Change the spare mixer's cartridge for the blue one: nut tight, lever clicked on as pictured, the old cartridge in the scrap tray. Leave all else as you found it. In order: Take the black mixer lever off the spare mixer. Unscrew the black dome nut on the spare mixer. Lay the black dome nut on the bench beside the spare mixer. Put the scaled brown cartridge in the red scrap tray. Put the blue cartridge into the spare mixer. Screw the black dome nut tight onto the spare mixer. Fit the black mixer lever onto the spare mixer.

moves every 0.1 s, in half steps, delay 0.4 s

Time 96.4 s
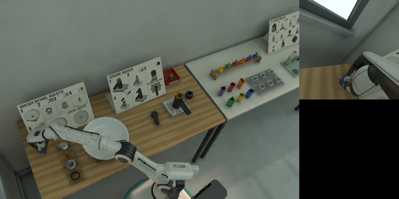C553 R376920450500600500403500524006t521545676i522584677m509562602r486557591l470555582e509855421

R548440530500516500500m500500496r499501496l500501497
R570450547500522500500
R582458555500526500500m500500496r499501497l500501497
R587464559500528498500
R589464559500528498500m500501497r500502498l500501498
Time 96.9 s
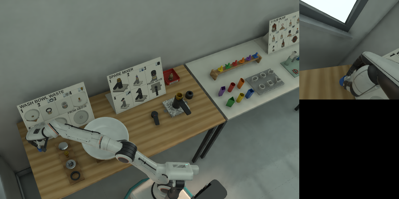C553 R379910452499600500404499528006t521546676i523584678m509562595r486558584l470557576e514850421

R587466559500530498500
R589464559500530498500
R589466559500528496500t503522493m500501499r500502499
R587466559502528496500
R587466559502530496500
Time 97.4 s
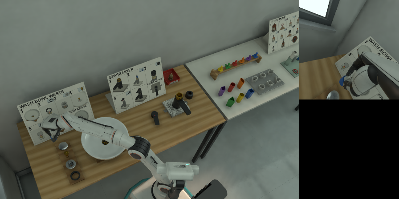C553 R400900468498600499414499551006t521546676i523584678m509563590r486559580l469559572e531836420

R588464557500530496500
R589464561500530496500
R589464561502530498500
R587466559502528498500
R589464559500528496500
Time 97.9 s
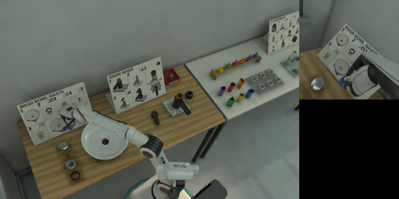C553 R421892482498600500430499571006t521546676i523584678m509564589r486561580l469559572e543830418

R587466559500530496500
R587466559500530498500
R590468557500528498500
R592468557500530496500
R594472553502530496500
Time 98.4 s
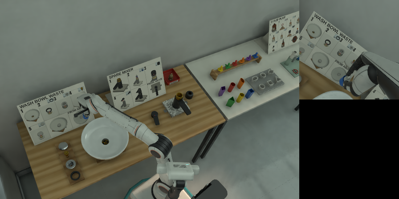C553 R445883499498600500452499588006t521546676i523584678m509564589r486561579l469559572e553826417

R596476549502530498500
R600482545500530498500
R602486543500530496500
R604490539500532496500
R606494535500530498500
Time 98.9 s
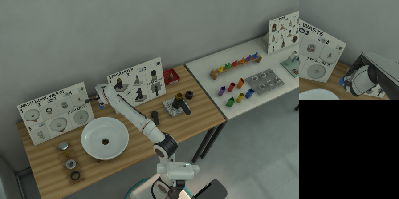C553 R471874516498600500481499598006t521546676i523584678m509564589r486561579l469559572e561824416

R606498531500530498500
R608502529500530496500
R608504525500530496500
R608504525500530498500
R606504525500530498500
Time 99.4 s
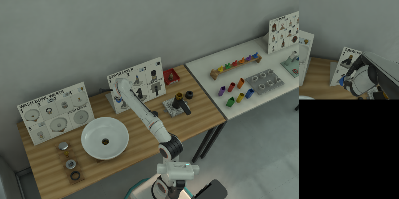C553 R499871527498600500509500600006t521546676i523584678m509564589r486561579l469559572e567823414

R608504525500530496500
R608504525500530496500
R608506525500528496500
R608506527500530496500
R606506525500530498500
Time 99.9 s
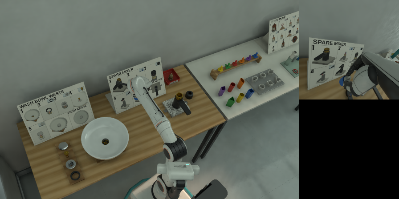C553 R527873535498600500536500593006t521546676i523584678m509564589r486561579l469559572e571822412

R608504525500530498500
R608504525500530496500
R608506527500530496500
R606506527500528498500
R602504525500528498500
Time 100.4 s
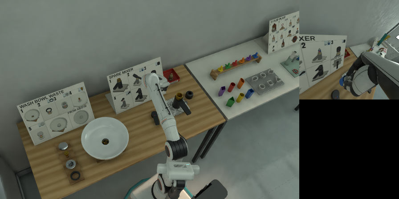C553 R556874542499600500560501580006t522546676i523584678m509564589r486561579l469559572e572823415

R598504523500528496500
R582506519500524496500
R568510515502520498500
R544518510502512498500
R524524504500506498500
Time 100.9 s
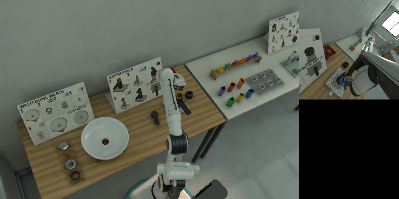C553 R584876549499600500579501561006t522546676i523584678m509564589r486561579l469559572e574825425

R508516500t504523493
R502504500
hold
hold
R500498498500502498500
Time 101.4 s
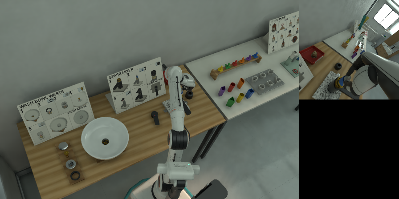C553 R598880553499600500587501550006t522546676i523584678m509564589r486561579l469559572e575826429

R498500500500510496500
R494502502498516496500
R494506502498512496500
R498508500
R502510498
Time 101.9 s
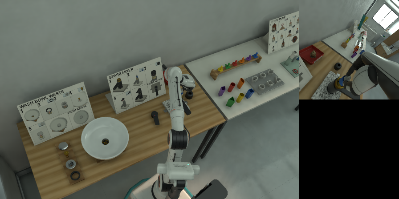C553 R598881553500600500587499549006t523546676i523584678m509564589r486561579l469559572e575826429

R502510498
R500510498
R500508498
R500508498
R500508498
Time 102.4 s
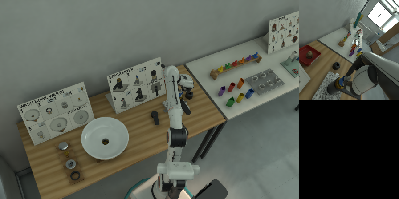C553 R597883553503600499591497542006t523546676i523584678m509564589r486561579l469559572e574827432

R500508498
R500508498
R500510498
R500510498t501522493
R500508498
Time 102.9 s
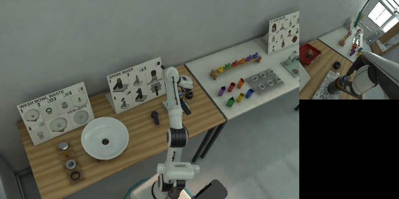C553 R597886553503600499590498543006t523546676i523584678m509564589r486561579l469559572e574827432

R500506498
R498504498
hold
R500498498
hold
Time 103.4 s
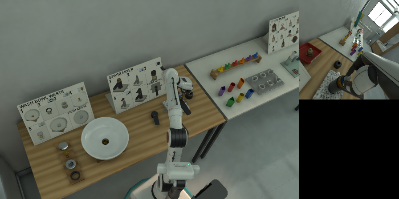C553 R597889553503600499590498543006t522546676i523584678m509564589r486561579l469559572e574827432

Rt502517495i502483495
Rt501506498i501494498
R500496498t500499500i500500499
Rt500499500i500501500
Rt500499500i500501500
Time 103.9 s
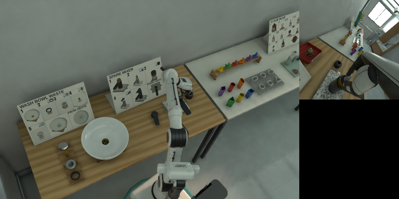C553 R597889553503600499591498542006t522546676i523585678m509564589r486561579l469559572e574827432

Rt500498500i500502500
R500494498t500494500i500506500m500499503r500499502l500499502
R500474498t500488500i499512500r500500505
R502452498500498502500t500485500i499516500m500498510r500497508l500499506
R510448490500486500500t500483500i499517500m499500509r500498505l502496506
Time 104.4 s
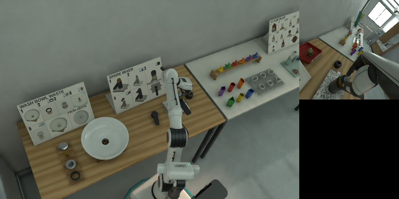C553 R597889553503600499591498542010t522544676i523587678m509564589r486561579l469559572e574827432

R522464482500470500500t500483500i500517500m499500509r500496506l501498507
R536492476500454502500t500483500i500517500m500500507r500498505l501499506
R548516474500442502500t500488500i500513500l500501504
R552532486500438502500m500500502r500500503
R552538504502438502500r500501502l500500501
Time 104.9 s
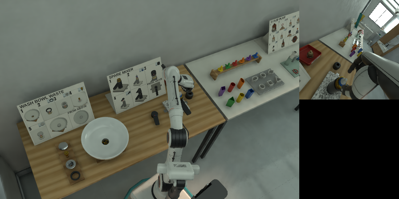C553 R599880552503600499587498549040t522524676i522608678m509562599r486558587l470555579e575825428

R550546530502442502500
R546552550502444502500
R539560566504448502500
R535566574504450504500
R531570574504454504500
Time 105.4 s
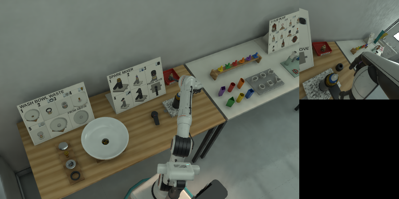C553 R611887551502600499548500588062t522509676i522624678m509562605r486557593l469556584e580824420

R527568568504460502500
R522562556504466502500
R518552544504472502500
R512534526504482502500
R504514510504492502500
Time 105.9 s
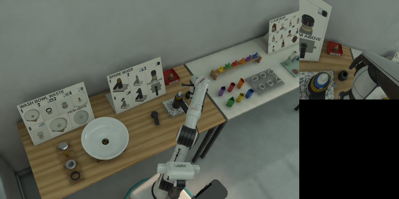C553 R620902568501600498506501600062t522509676i522624678m509562605r486557594l469555584e589830438

hold
R498498498
Rt500503500i500498500
R500510502t500509500i500493500
R498524504t500514500i500488500
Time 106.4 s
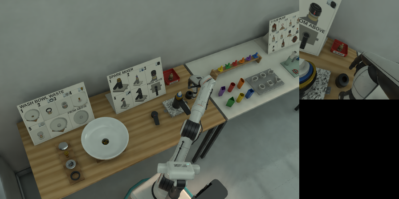C553 R624913578500600500483500599062t522509676i522624678m509562605r486557594l469555584e596839451

R496536504t500513500i500488500
R496536502t500510500i500488500
R498532498t500509500i500488500
R500528498t500508500i500489500
R500518498t500508500i500495500
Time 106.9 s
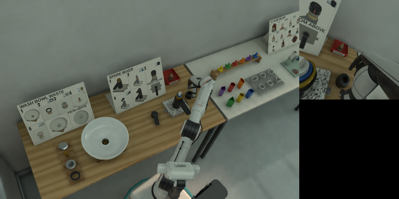C553 R624917579499600500483500599046t522520676i522614678m509562605r486557594l469555584e597840452

R500508498500502498500t500506499i501492498m500500499r500500499l501500499
Rt501519496i503478495m500500496r500500496l501501497
R498498498t502532491i504466490m500500495l501501496
Rt503534491i504467490m500500495r500500496l501501496
Rt503536490i504464489m500500496r500500496l501501497
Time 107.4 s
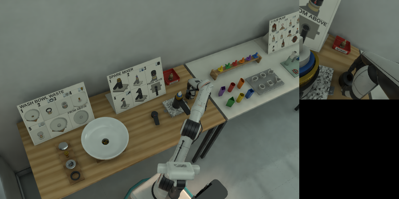C553 R623925579499600500484500599031t522529677i521603678m509562605r486557594l469555584e597840453

R500480498m500500496r499500496l500501497
R500458498m500500496r499501496l500501497
R496434494500492500500m500500496r500501496l500501497
R490424490500482500500m500500496r500501496l500501497
R484422484500474500500m500501496r500501496l500501497
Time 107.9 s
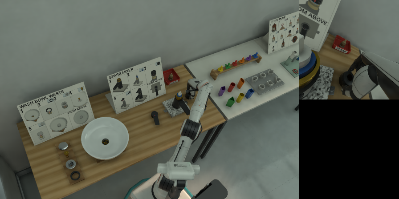C553 R623925579500600500484500599029t521530676i521601678m509562598r486557587l470557579e596840453

R478424480500468502500
R478428478500464502500m500502498r499502498l500501498
R478428476498462502500
R476428476498462502500
R476428476498462502500
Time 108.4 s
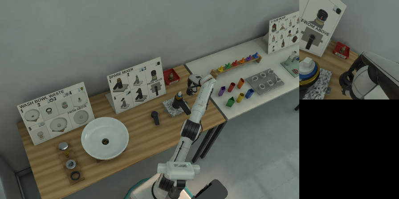C553 R621907577501600501470499595030t521530676i520601678m509563591r486559581l469559574e596839451

R478430476498462502500
R478430476498462502500
R474434474496462502500
R468444470496462502500
R460464464496462502500
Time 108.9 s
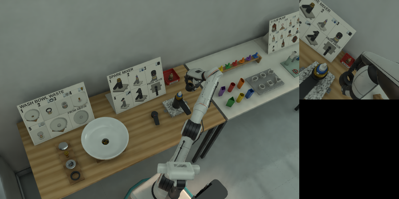C553 R616890571501600502441499581030t521530676i520601678m509564590r485560580l469560572e598841453

R452480454496462500500
R448494448496462500500
R446500446498462502500
R458524460498472502500
R478548478496486502500
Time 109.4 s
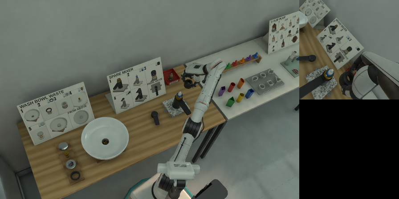C553 R607874563500600502415499552030t521531676i520601678m509564590r485560580l469560572e600848460

R492558490
R496548496
R496526496t502535490m500500499r500501499
R498508496
hold
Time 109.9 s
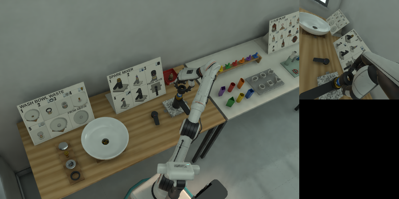C553 R598881553500600501405500531030t521531676i520601678m509564590r485560580l469560572e596841453

hold
hold
hold
R498500496
R496504494
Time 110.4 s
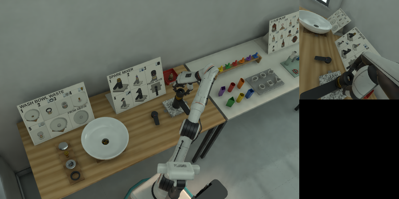C553 R597886553499600500405499531030t521531676i520601678m509564589r486561579l469560572e595840453

R496506494
R496506496
R498508498
R500508498
R500508498
R500508498
R498510498
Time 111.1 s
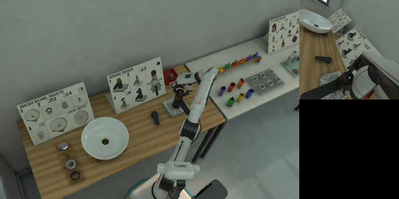C553 R597888552499600500405499531030t521531676i520601678m509564589r486561579l469560572e595839452

R498510498
R498508498
R498510498
R500512498
R500498498
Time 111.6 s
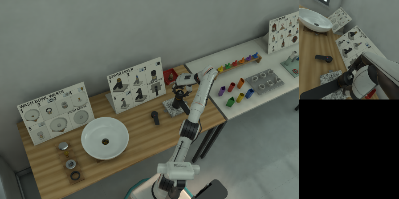C553 R597891553499600500405499531030t521530676i520601678m509564589r486561579l469560572e595839451

hold
hold
hold
hold
hold
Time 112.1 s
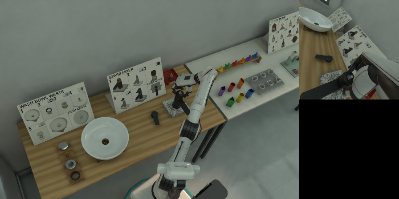C553 R597891552500600500405500531030t520531676i520601678m509564589r486561579l469560572e595839451

R498502498500512500500
R498504498500526500500
R498504498502542500500
R500504498502552500500
R500504498502538500500
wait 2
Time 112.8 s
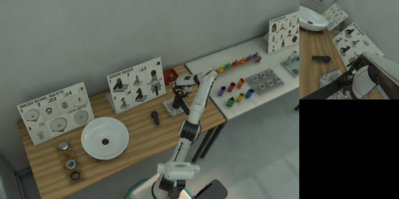C553 R597891552500600500412500547030t520530676i520601678m509564589r486561579l469560572e593835445

hold
R500502498t501518496i503481496
R500500498t499500500i500499500
Rt500499500i500501500
Rt500499500i500501500
R500500500500500498500t500499500i500501500
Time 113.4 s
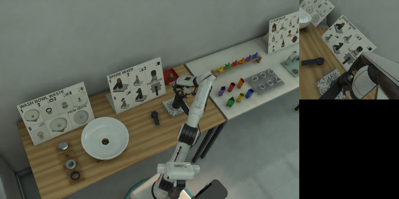C553 R597891552500600500421499561031t519530676i520602678m509564589r486561579l469560572e590831440

R504498500t500498500i500502500
R532500502500500500500t501494500i500506500m500498506r500500504l501497503
R562502503t502495500i501506500m500497510r500498505l500498504
R570502497t502498500i502503500m500497511r500497510l501497508
R560502485i502496500m500500509l501499505
R546500466i503491500m500501506r500500505
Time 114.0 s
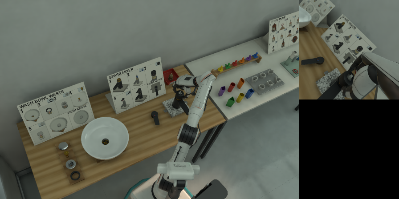C553 R599892553500600500421500561039t519526676i520609678m509563590r486560580l469559573e591832441

R530500450i503488500r500500503l500500502
R507498440i503489500m500500502r500500503l500500502
R487498440i504493500l500500502
R466502452r500500502l501500502
R452504468i502503501
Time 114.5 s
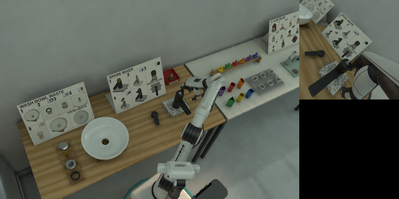C553 R614892549500600501422499562041t521524676i519612678m509562604r486558591l469556581e596832440

R444504490i501505501l501499502
R444502510i500507501
R454502528i498509500
R466500544i498511500
R488500554i498510500
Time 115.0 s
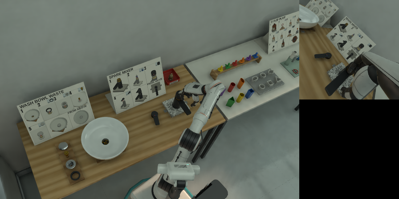C553 R606892538500600501421499562036t521524676i524602678m509561605r486558594l470556584e590827429

R511500558i497507500
R532502546i497500500
R546500530i497496500
R556498510i497493500
R556500490i499490500
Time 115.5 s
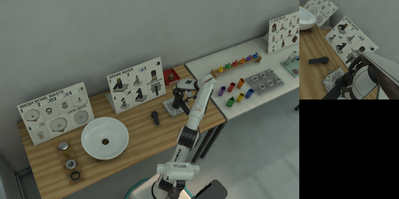C553 R598892547500600500420500561043t521524676i524616678m509561605r486558594l470555584e589829435

R546498470i501488500
R532498454i502487500
R511498442i503488500
R489498440i503492500
R466502450
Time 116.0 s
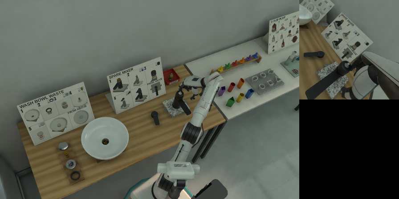C553 R612893551500600500421500562043t521524676i518615678m509561605r486558594l470555585e596834442

R454504466i502502500
R446502486i501506500
R444502506i500508500
R450502526i499510501
R464502544i498512501
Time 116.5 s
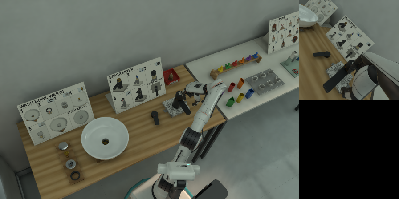C553 R609892538499600502422499562035t521524676i522599677m509561605r486558594l470555585e591827430

R486500554i497513501
R509500558i497512501
R532502548i496502500
R546500534i497497500
R554500512i498493499
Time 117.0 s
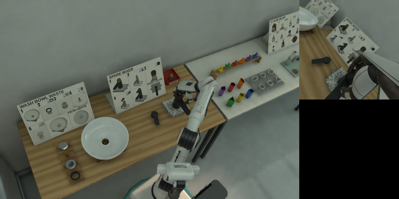C553 R598892545500600500420500560042t521524676i524613678m509561605r486558594l470555585e589829434

R554500492i500491499
R546498472i501489500
R534496456i503489500
R512496444i503489500
R493498440i503492500
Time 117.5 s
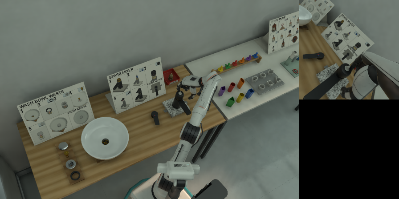C553 R609893553500600500421500561044t521524676i518618678m509561605r486558594l470555585e595834443

R470500450
R456502464i502501500
R446502484i501504500
R444502502i500507501
R452502522i499509501
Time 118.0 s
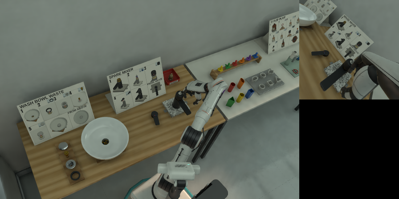C553 R612892541500600502422499562036t521524676i521602677m509561605r486558594l470555585e593829433

R464502540i498511501
R484502554i497512501
R505502560i497512501
R530502550i497503500
R544500536i498497499
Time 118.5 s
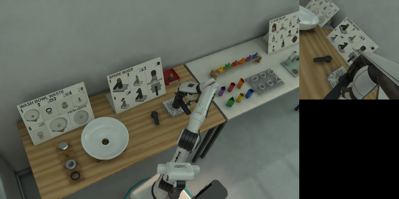C553 R599892541499600500421500561036t521524676i525602678m509561605r486558594l470555585e589827431

R552498514i498494499
R554498496i499491499
R548498474i501489500
R536498458i502488500
R516496444i503487500
